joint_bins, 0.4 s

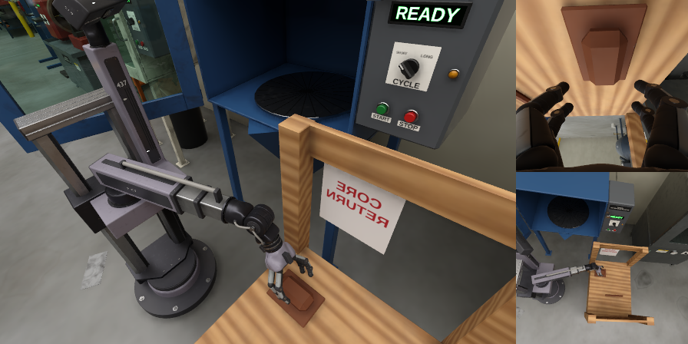R joints -19 63 63 -11 -61 -68, 752 194 653, 52 0 -85, 0 100 0, 95, tips 18 -55 146, 18 55 147, -18 55 147, -18 -55 147. Torso joints 533. Camera 993 -99 1448, -58 49 -65, 70 70 -10

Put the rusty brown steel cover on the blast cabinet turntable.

128 128 128 128 128 128 191 128 128 128 128 128 128 128 128 128 128 128 128 116
